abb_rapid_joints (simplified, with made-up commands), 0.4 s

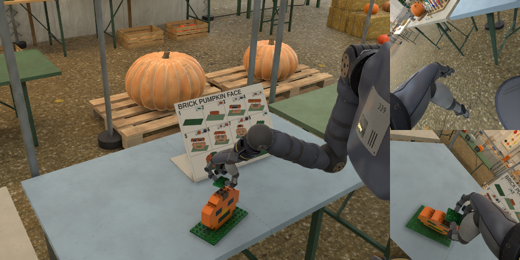R joints -1 12 -20 126 -21 -100 53, 424 -215 958, 1 0 -100, 79 -61 0, 15, tips 16 26 107, 20 67 109, 6 45 62, -10 43 56, -22 42 51. L joints -60 6 5 136 5 -43 6, 185 249 865, -6 -2 -100, -100 -6 6, 96, tips 15 12 123, 21 -106 124, 4 -106 125, -13 -107 122, -28 -104 102. Torso joints 839. Base. Camera 490 768 1676, 2 -88 -48, -100 -3 2
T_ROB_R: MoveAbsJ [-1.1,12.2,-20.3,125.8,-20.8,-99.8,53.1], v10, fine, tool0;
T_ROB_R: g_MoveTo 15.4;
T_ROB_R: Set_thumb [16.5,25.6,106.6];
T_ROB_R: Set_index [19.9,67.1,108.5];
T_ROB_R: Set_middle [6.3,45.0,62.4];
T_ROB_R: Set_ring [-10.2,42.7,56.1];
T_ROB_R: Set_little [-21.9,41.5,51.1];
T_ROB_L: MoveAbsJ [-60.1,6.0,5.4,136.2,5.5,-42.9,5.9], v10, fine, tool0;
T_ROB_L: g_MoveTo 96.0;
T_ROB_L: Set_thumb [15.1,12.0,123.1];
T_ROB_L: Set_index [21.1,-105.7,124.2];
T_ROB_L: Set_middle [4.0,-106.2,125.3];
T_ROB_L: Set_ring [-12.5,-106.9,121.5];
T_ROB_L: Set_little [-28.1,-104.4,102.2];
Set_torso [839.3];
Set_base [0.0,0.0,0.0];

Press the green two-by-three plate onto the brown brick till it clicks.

T_ROB_R: MoveAbsJ [-4.5,11.9,-19.8,122.8,-21.5,-92.4,57.4], v80, fine, tool0;
T_ROB_R: g_MoveTo 0.6;
T_ROB_R: Set_thumb [17.5,41.7,98.7];
T_ROB_R: Set_index [20.3,49.8,99.4];
T_ROB_R: Set_middle [6.3,45.0,62.3];
T_ROB_R: Set_ring [-10.5,42.3,55.6];
T_ROB_R: Set_little [-21.3,40.7,51.3];
T_ROB_L: MoveAbsJ [-60.0,6.0,5.4,136.1,5.5,-43.0,5.9], v10, fine, tool0;
Set_base [0.3,0.0,0.0];
